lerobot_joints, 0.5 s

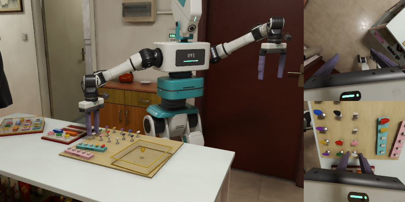R joints -46 53 58 103 67 -101 -50, 208 -610 43, 0 0 -100, 52 -85 0, 39. L joints 124 34 -111 75 -63 97 -143, 521 235 313, 0 0 -100, 0 -100 0, 128. Torso joints 357. Base. Camera 1497 -923 538, -87 43 -25, 44 90 0
{"right_j1.pos": -46.2, "right_j2.pos": 53.1, "right_j3.pos": 58.1, "right_j4.pos": 103.5, "right_j5.pos": 66.9, "right_j6.pos": -100.5, "right_j7.pos": -49.9, "right_grip.pos": 30, "left_j1.pos": 124.4, "left_j2.pos": 34.3, "left_j3.pos": -110.9, "left_j4.pos": 75.2, "left_j5.pos": -63.1, "left_j6.pos": 97.0, "left_j7.pos": -142.7, "left_grip.pos": 100, "t1.pos": 357.2, "forward.pos": 0.0, "left.pos": 0.0, "turn_left.pos": 0.0}

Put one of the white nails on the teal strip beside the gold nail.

{"right_j1.pos": -46.2, "right_j2.pos": 53.2, "right_j3.pos": 58.6, "right_j4.pos": 103.7, "right_j5.pos": 67.1, "right_j6.pos": -101.1, "right_j7.pos": -49.8, "right_grip.pos": 18, "left_j1.pos": 124.4, "left_j2.pos": 34.3, "left_j3.pos": -110.9, "left_j4.pos": 75.2, "left_j5.pos": -63.1, "left_j6.pos": 96.9, "left_j7.pos": -142.7, "left_grip.pos": 100, "t1.pos": 357.2, "forward.pos": 0.0, "left.pos": 0.0, "turn_left.pos": 0.0}
